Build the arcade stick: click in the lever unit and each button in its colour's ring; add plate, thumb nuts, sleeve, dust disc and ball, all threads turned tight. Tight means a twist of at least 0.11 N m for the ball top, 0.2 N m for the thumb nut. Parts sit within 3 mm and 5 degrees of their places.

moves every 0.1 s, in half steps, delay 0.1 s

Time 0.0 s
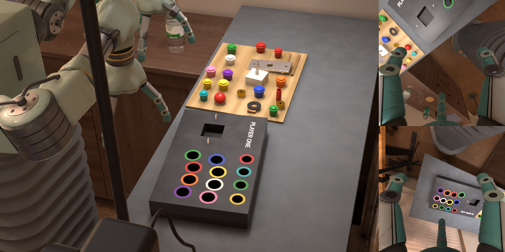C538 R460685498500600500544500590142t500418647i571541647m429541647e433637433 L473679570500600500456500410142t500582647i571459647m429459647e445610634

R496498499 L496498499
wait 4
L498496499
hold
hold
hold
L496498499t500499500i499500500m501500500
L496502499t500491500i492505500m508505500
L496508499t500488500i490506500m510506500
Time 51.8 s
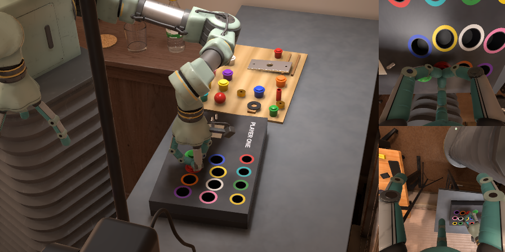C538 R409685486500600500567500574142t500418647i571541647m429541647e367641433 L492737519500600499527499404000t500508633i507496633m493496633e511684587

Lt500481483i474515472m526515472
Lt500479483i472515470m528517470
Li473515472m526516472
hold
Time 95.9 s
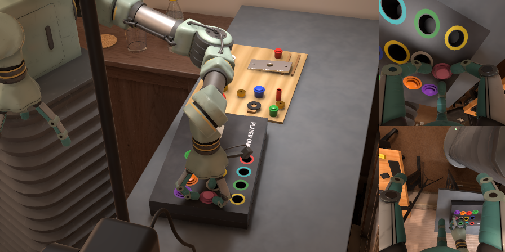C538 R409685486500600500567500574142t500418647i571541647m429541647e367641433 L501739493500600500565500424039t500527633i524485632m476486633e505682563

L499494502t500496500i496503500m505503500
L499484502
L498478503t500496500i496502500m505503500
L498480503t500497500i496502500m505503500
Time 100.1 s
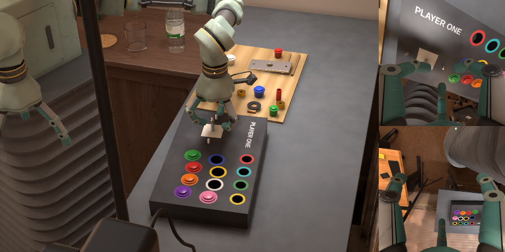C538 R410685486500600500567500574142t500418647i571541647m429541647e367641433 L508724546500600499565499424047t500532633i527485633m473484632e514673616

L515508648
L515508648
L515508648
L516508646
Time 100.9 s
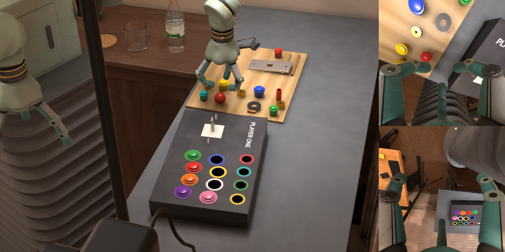C538 R410685486500600500567500574142t500418647i571541647m429541647e367641433 L514728593500600500565500424047t500532633i527485633m473484632e495663661

L516512646
L515514645
L515514645
L515518645
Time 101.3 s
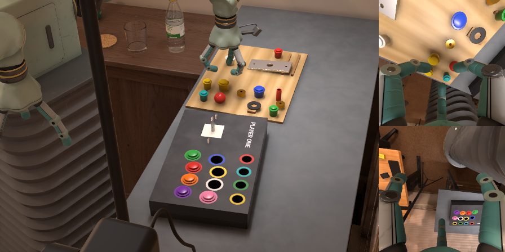C538 R410685486500600500567500574142t500418647i571541647m429541647e367641433 L517730616500600500565500424047t500532633i527485633m473484632e480654674

L515520645e438468535
L516526641e448480528
L517530636
L512536610
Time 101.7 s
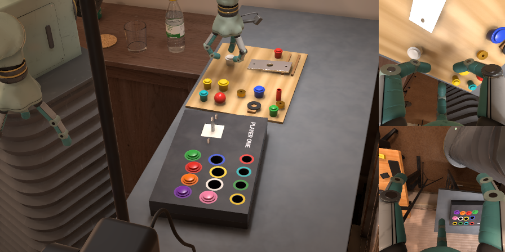C538 R410685486500600500567500574142t500418647i571541647m429541647e367641433 L519734636500600500565500424047t500532633i527485633m473484632e470647681

L507536576
L501530541
L499518517
hold
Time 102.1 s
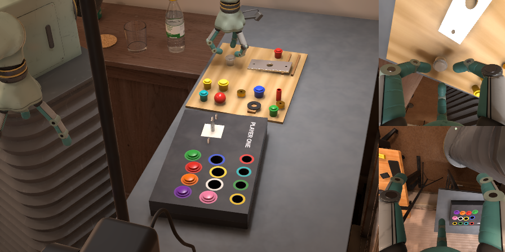C538 R410685486500600500567500574142t500418647i571541647m429541647e367641433 L522740654500600500565500424047t500532633i527484633m473484632e467647682

hold
hold
hold
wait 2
L497496498
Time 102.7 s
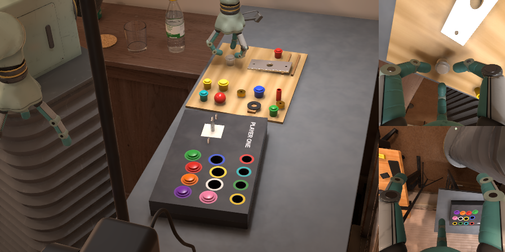C538 R410685486500600500567500574142t500418647i571541647m429541647e367641433 L522741654500600500565500424047t500532633i527484633m473484632e467647682

L495496496
hold
hold
hold
L497514500t500496500i495503500m504502500
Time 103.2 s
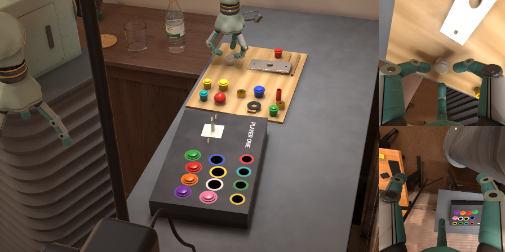C538 R410685486500600500567500574142t500418647i571541647m429541647e367641433 L522741654500600500565500424047t500532633i527484633m473484632e467647682

L497528500
L497538500m504502500
L499534502t500494500i495503500m504502500
L497526500t500494500i495503500m504502500
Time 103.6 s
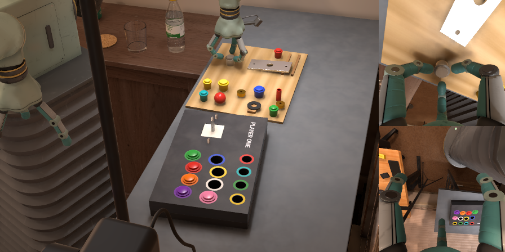C538 R410685486500600500567500574142t500418647i571541647m429541647e367641433 L521746654500600500565500424038t500528633i523487633m477486632e468648682

L497516500m504502500
Lt500497500i495503500m504502500
L497498500t500501499i497501498m502501499
L496484495t500498497i495503496m505503497
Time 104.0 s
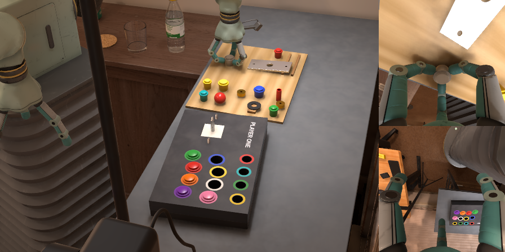C538 R410685486500600500567500574142t500418647i571541647m429541647e367641433 L522749654500600500565500424029t500523633i518490633m480488633e470649681

L497466485t500495496i492504494m508505495
L492448451
L488436417t500494498i492504496m508504496e505498496
L483436384i493504497e521508489
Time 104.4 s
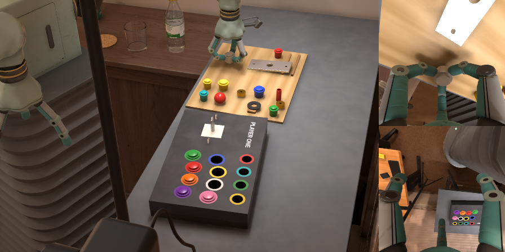C538 R410685486500600500567500574142t500418647i571541647m429541647e367641433 L521744650500600500565500424024t500522631i516491630m482490631e469648681

L482442365e539522479
L483450358
L482456355
L481460354
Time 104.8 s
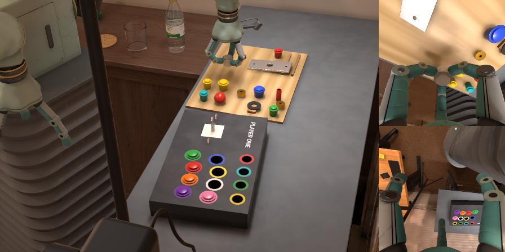C538 R410685486500600500567500574142t500418647i571541647m429541647e367641433 L519735630500600500565500424024t500521632i516491631m482489631e473650679

L479462353
L479464353
L480466351
L480468351
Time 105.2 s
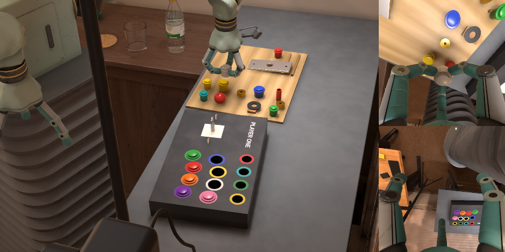C538 R410685486500600500567500574142t500418647i571541647m429541647e367641433 L517730609500600500565500424024t500521632i516491631m482489631e485656671

L479468350
L479470350
L479470350
L480472351
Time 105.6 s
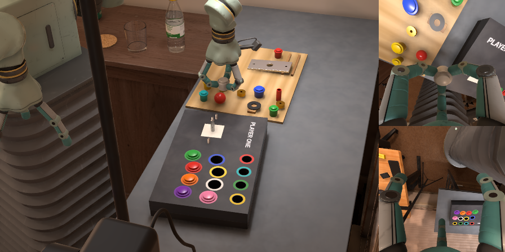C538 R410685486500600500567500574142t500418647i571541647m429541647e367641433 L514725583500600500565500424024t500521632i516491631m482489631e499666655

L480472351
L480474351
L479476350
L480480349
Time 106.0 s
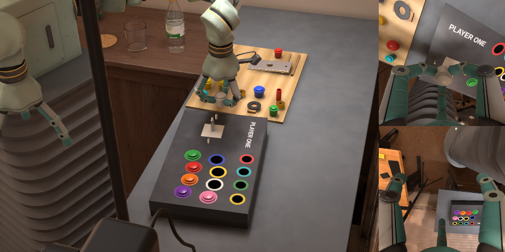C538 R410685486500600500567500574142t500418647i571541647m429541647e367641433 L511721559500600500565500424024t500521632i516491631m482489631e510671632

L480484349
L480490349
L479496350
L480506351
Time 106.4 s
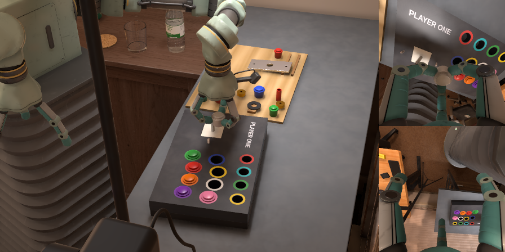C538 R410685486500600500567500574142t500418647i571541647m429541647e367641433 L508719535500600500565500424024t500521632i516491631m482489631e515672607

L481518354
L482540363
L484560379
L489570416
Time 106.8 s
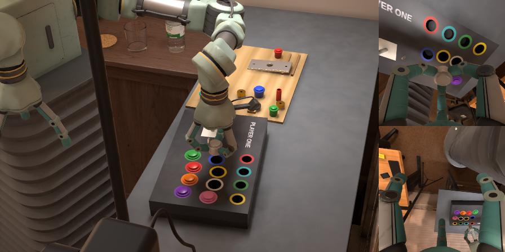C538 R410685486500600500567500574142t500418647i571541647m429541647e367641433 L506723512500600500565501424024t500521632i516491631m482489631e513673584

L492568451
L496554482
L498536496
L499520502
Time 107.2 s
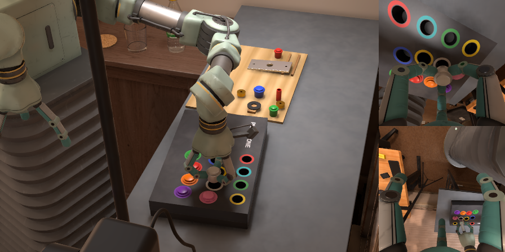C538 R409685486500600500567500574142t500418647i571541647m429541647e367641433 L504734503500600500565500424024t500521632i516491631m482489631e509679573

hold
hold
hold
hold
L498496503
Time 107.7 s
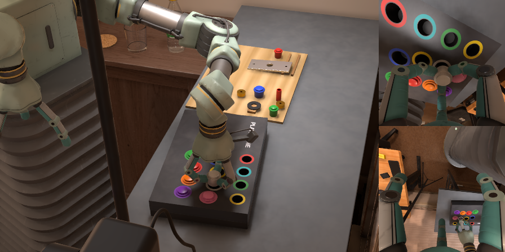C538 R409685486500600500567500574142t500418647i571541647m429541647e367641433 L504736503500600500565500424024t500521632i516491631m482489631e509681573

L498500503t500497498i496502498m504502498
L499504504t500499500i499500500m501500500
L502512504t500502500i501499500m499499500
L502518504t500503500i502499500m498499500
L500518503t500504500i503498500m497498500
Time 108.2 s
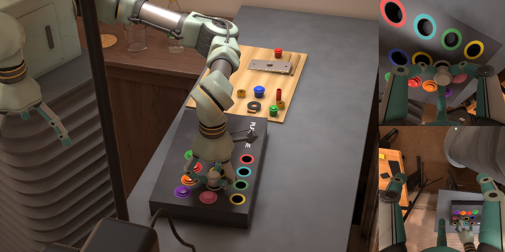C538 R409685486500600500567500574142t500418647i571541647m429541647e367641433 L505736503500600500565500424026t500522632i516490632m481489632e509682574

hold
Li502499500m499499500
Li503499500
Li503499500m499500500
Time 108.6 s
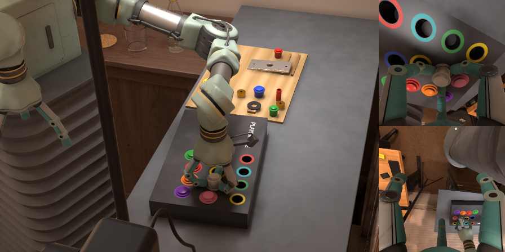C538 R410685486500600500567500574142t500418647i571541647m429541647e367641433 L505739503500600500565500424033t500526632i519489632m479487632e509683574

hold
L499498502i502499501
Lt500500501
Lm499500501
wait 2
L499498504
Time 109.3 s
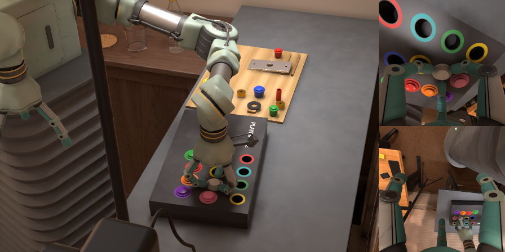C538 R409685486500600500567500574142t500418647i571541647m429541647e367641433 L505739503500600500565500424036t500526633i523487633m477487633e508683574

hold
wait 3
L499486502t500495500i495502500m505502500
L499474502
L499474502t500495500i495502500m505503500
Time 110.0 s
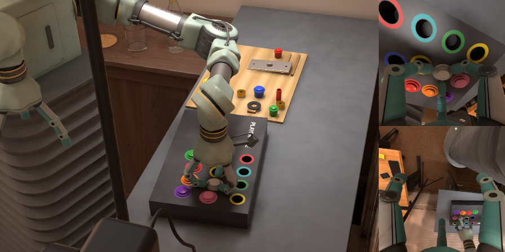C538 R409685486500600500567500574142t500418647i571541647m429541647e367641433 L505739503500600500565500424035t500525633i522488633m478487633e509683574

Lt500497500i496503500m505503500
Lt500497500i496503500m505503500
Lt500497500i496503500m505503500
Lt500496500i495503500m505503500
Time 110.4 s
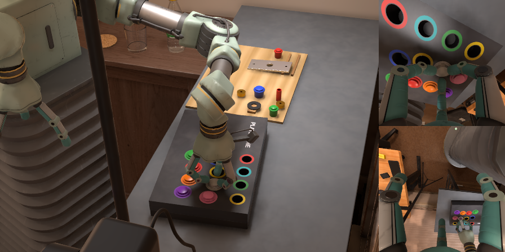C538 R409685486500600500567500574142t500418647i571541647m429541647e367641433 L505736503500600500565500424022t500520633i516491633m484491633e509681574

Lt500496500i495503500m505503500
Lt500496500i495503500m505503500
Lt500495500i495503500m505503500
Lt500495500i495503500m505503500
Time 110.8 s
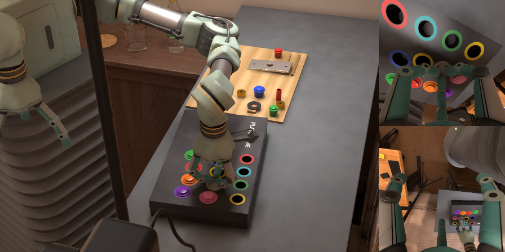C538 R409685486500600500567500574142t500418647i571541647m429541647e367641433 L505736503500600500565500424010t500515633i511494633m490494633e509681574

L499502502t500495499i495503499m505503499
L499510502t500495499i495502499
L498520503t500495500m503502499
L498528503t500495500
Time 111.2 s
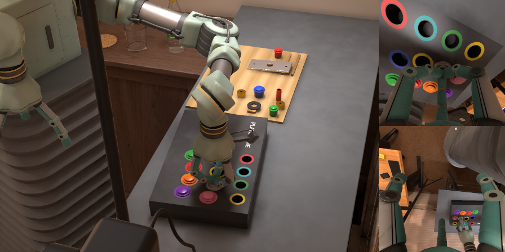C538 R409685486500600500567500574142t500418647i571541647m429541647e367641433 L505737503500600500565500424000t500510633i507497633m493497633e509682574

L498538503t500499499i497501498
L498540503t500491493i486507489m513508489
L498540503t500483486i477513477m523513477
Lt500478481i471516468m528516468
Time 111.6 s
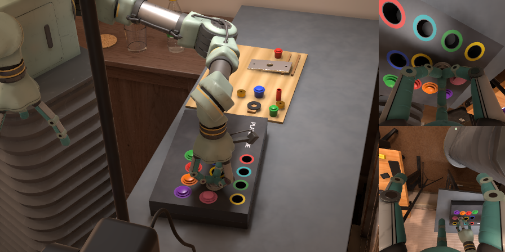C538 R409685486500600500567500574142t500418647i571541647m429541647e367641433 L505737503501600499565499424000t500508631i507497632m494496632e509682574

Lt500480483i473515471m526516471
Lt500480484
hold
L499520504t500484486i476513476m523514476
L499498504t500499496i492504491m507505491
L500478507t500518502i513492501m486493501
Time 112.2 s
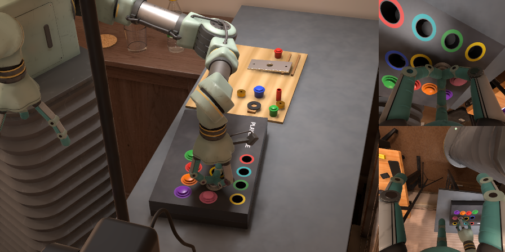C538 R409685486500600500567500574142t500418647i571541647m429541647e367641433 L505738503501600499565499424000t500506630i506497630m495496630e509683574

L500462510t500525504i521487503m478487503
L501442531500494500500i520487504
L500434568500488500500
L504438606500482500500
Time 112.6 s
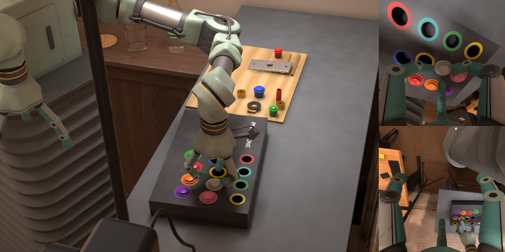C538 R410685485500600500567500574142t500418647i571541647m429541647e367641433 L505733505500600500565500424041t500530633i524487632m476486632e510680575

L507450632500478500500m498499500e525490615
L510466644500476500500t500500499e520494631
L511478650502474501500e511502637
L513486651502474501500
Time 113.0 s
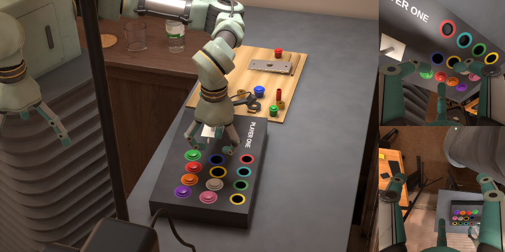C538 R409685486500600500567500574142t500418647i571541647m429541647e367641433 L506726525500600500574499433047t500532633i527485633m473484633e514677592

L510490651502474501500
L510494651500474500500
L509496653500474500500
L510498651500474500500
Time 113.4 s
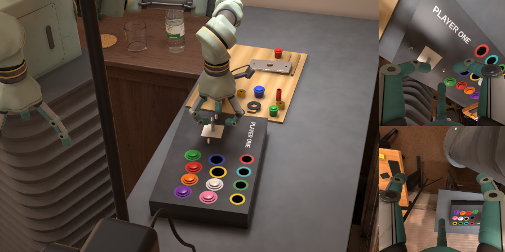C538 R410685486500600500567500574142t500418647i571541647m429541647e367641433 L509724549500600499583499444047t500532633i527485633m473484633e514676616

L510500651502474501500
L510502651502474501500
L510504651503474500500
L508508650501474498500
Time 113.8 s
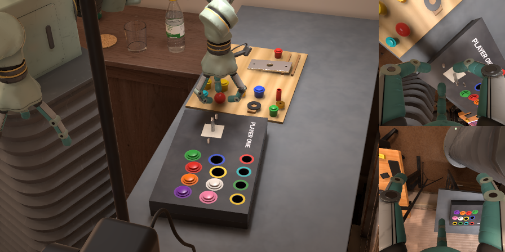C538 R410685486500600500567500574142t500418647i571541647m429541647e367641433 L511725573500600499590500457047t500532633i527485633m473484633e507673640

L508510650501474498500
L510518649500474500500
L511524647500474500500
L508538640500476500500
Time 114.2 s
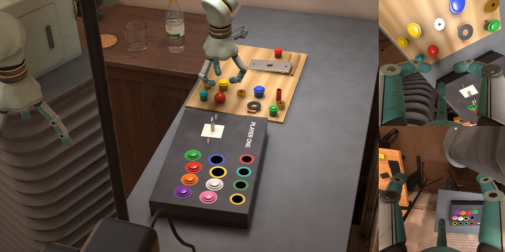C538 R410685486500600500567500574142t500418647i571541647m429541647e367641433 L513727597500600500595500470047t500532633i527485633m473484633e494663662

L507554629500478500500
L505562602500482500500
L503562568
L502548534
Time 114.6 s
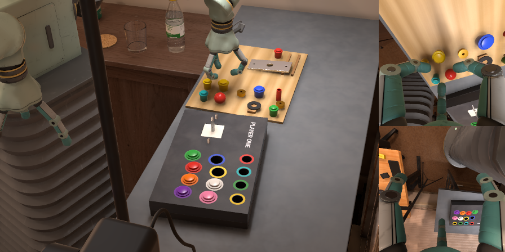C538 R410685486500600500567500574142t500418647i571541647m429541647e367641433 L514736616500600500598500481047t500532633i527485633m473484633e482652673

L497530513501498498500
L498514503
hold
L497498500500500500500
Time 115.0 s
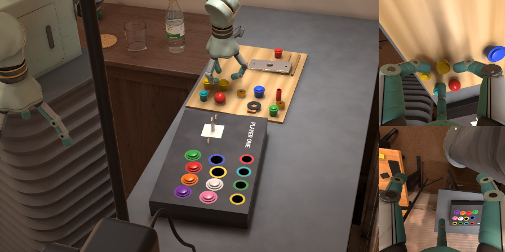C538 R410685486500600500567500574142t500418647i571541647m429541647e367641433 L514741619500600500599500483047t500532633i527485633m473484633e481651674

hold
hold
hold
hold
hold
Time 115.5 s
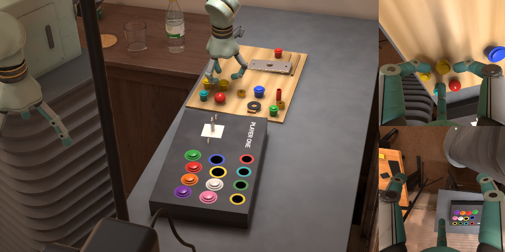C538 R410685486500600500567500574142t500418647i571541647m429541647e367641433 L515741619500600500599500483047t500532633i527485633m473484633e481651673

L497496498
L495496496
hold
hold
hold
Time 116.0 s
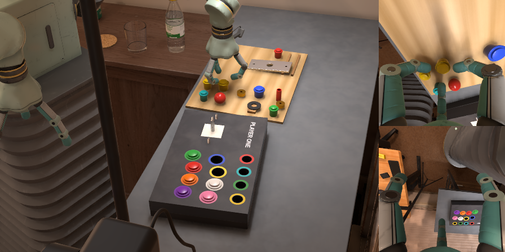C538 R410685486500600500567500574142t500418647i571541647m429541647e367641433 L514741619500600500599500483047t500532633i527485633m473484633e481652673

hold
L497524500t500496500i495502500m504503500
L497546500
L497550500i496502500m504503500
L498534499t500494500i496503500m504502500
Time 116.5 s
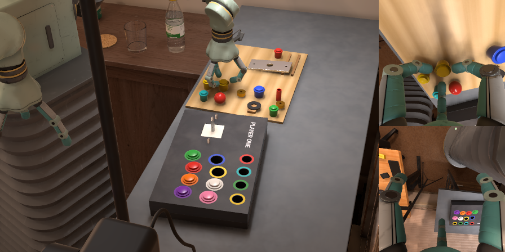C538 R410685486500600500567500574142t500418647i571541647m429541647e367641433 L514746619500600500599500483039t500528633i523486633m476486633e482653673

Li496503500m504502500
Lt500495500i496503500m504502500
Lt500497500i495503500m504502500
L494494501t500497500i495503500m504503500
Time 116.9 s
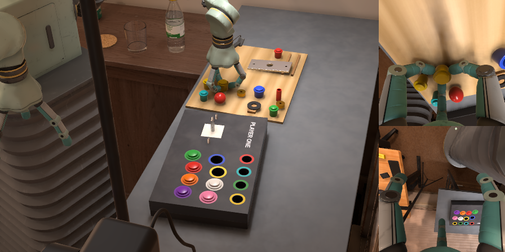C538 R410685486500600500567500574142t500418647i571541647m429541647e367641433 L515749619500600500599500483029t500523633i519489633m480489633e484655672

L496482499t500501499i499500499m501501499
L496464495t500499498i497502497m504502497
L497434475500502500500t500496497i493504495m507504495
L495412451500504500500t500494497i492505495m509504495
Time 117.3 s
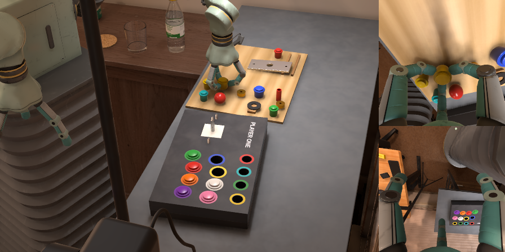C538 R410685486500600500567500574142t500418647i571541647m429541647e367641433 L514746618500600500599500483026t500523632i518490632m482490632e483654672

L492406418500508500500m507504496
L490412394500510500500t500494497i492504496m508504496
L488428377500512500500
L488440367500514500500
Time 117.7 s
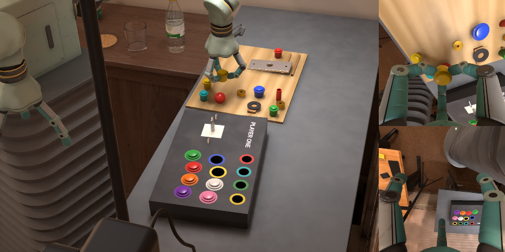C538 R410685486500600500567500574142t500418647i571541647m429541647e367641433 L513732606500600500598500479024t500521632i517491632m483490631e486655670

L487452362500514500500e586574397
L487460359500514500500e587568380
L486466358500514500500
L487470356500514500500
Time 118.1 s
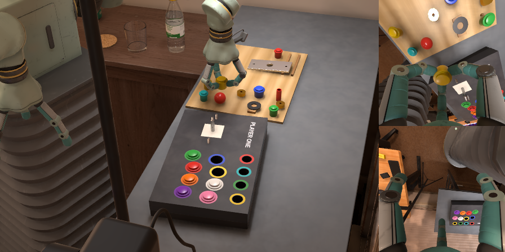C538 R410685486500600500567500574142t500418647i571541647m429541647e367641433 L512725584500600500596500472024t500521631i517491632m483490631e498667656

L487474356500514500500
L487476356500514500500
L487480356500514500500
L485484355498514499500
